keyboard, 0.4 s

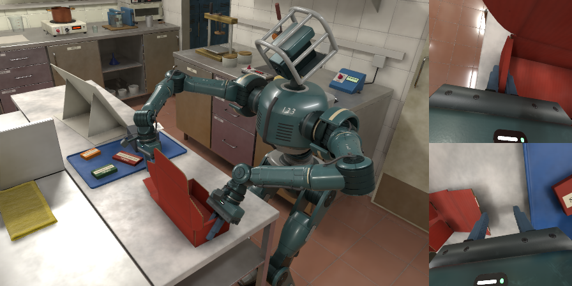R -213 727 1042, 12 98 -17, -59 21 78, 54. L 6 724 718, -49 80 -35, -59 -1 81, 9. Base. Camera 751, 2 50 87, 100 -3 0

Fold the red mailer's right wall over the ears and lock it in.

R> d14 r8 s19 k13 l10 L> x2
